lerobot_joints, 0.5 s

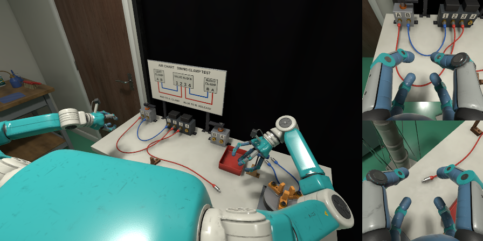R joints 41 54 -19 82 116 -110 52, 417 -297 172, -38 69 -62, 83 -4 -56, 58, tips 0 -35 123, 36 0 123, 0 36 123, -36 0 123. L joints 34 86 -34 129 -135 45 10, 501 325 216, 80 -24 -55, 19 -77 61, 37, tips 0 25 123, 25 0 123, 0 -25 123, -25 0 123. Torso joints 487. Base. Camera -140 -227 719, 80 24 -55, 27 -96 -4
{"right_j1.pos": 41.1, "right_j2.pos": 53.5, "right_j3.pos": -19.3, "right_j4.pos": 81.9, "right_j5.pos": 116.2, "right_j6.pos": -109.7, "right_j7.pos": 52.3, "right_grip.pos": 46, "right_thumb_x.pos": 0.0, "right_thumb_y.pos": -35.4, "right_thumb_z.pos": 123.1, "right_index_x.pos": 35.8, "right_index_y.pos": 0.0, "right_index_z.pos": 123.0, "right_middle_x.pos": 0.0, "right_middle_y.pos": 35.7, "right_middle_z.pos": 123.2, "right_ring_x.pos": -35.9, "right_ring_y.pos": 0.0, "right_ring_z.pos": 122.9, "left_j1.pos": 34.1, "left_j2.pos": 85.9, "left_j3.pos": -34.3, "left_j4.pos": 129.4, "left_j5.pos": -134.6, "left_j6.pos": 45.3, "left_j7.pos": 10.1, "left_grip.pos": 29, "left_thumb_x.pos": 0.0, "left_thumb_y.pos": 24.9, "left_thumb_z.pos": 123.4, "left_index_x.pos": 25.3, "left_index_y.pos": 0.0, "left_index_z.pos": 123.2, "left_middle_x.pos": 0.0, "left_middle_y.pos": -25.5, "left_middle_z.pos": 123.3, "left_ring_x.pos": -25.3, "left_ring_y.pos": 0.0, "left_ring_z.pos": 123.5, "t1.pos": 487.2, "forward.pos": 0.0, "left.pos": 0.0, "turn_left.pos": 0.0}

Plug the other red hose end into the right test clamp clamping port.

{"right_j1.pos": 61.6, "right_j2.pos": 52.5, "right_j3.pos": -52.4, "right_j4.pos": 71.6, "right_j5.pos": 122.9, "right_j6.pos": -115.0, "right_j7.pos": 25.5, "right_grip.pos": 46, "right_thumb_x.pos": 0.0, "right_thumb_y.pos": -35.5, "right_thumb_z.pos": 123.1, "right_index_x.pos": 35.9, "right_index_y.pos": 0.0, "right_index_z.pos": 122.9, "right_middle_x.pos": 0.0, "right_middle_y.pos": 35.8, "right_middle_z.pos": 123.1, "right_ring_x.pos": -36.0, "right_ring_y.pos": 0.0, "right_ring_z.pos": 122.8, "left_j1.pos": 34.0, "left_j2.pos": 85.9, "left_j3.pos": -34.3, "left_j4.pos": 129.4, "left_j5.pos": -134.7, "left_j6.pos": 45.3, "left_j7.pos": 10.1, "left_grip.pos": 29, "left_thumb_x.pos": 0.0, "left_thumb_y.pos": 25.0, "left_thumb_z.pos": 123.4, "left_index_x.pos": 25.5, "left_index_y.pos": 0.0, "left_index_z.pos": 123.1, "left_middle_x.pos": 0.0, "left_middle_y.pos": -26.0, "left_middle_z.pos": 123.5, "left_ring_x.pos": -25.3, "left_ring_y.pos": 0.0, "left_ring_z.pos": 123.7, "t1.pos": 487.8, "forward.pos": -0.1, "left.pos": 0.0, "turn_left.pos": 0.0}
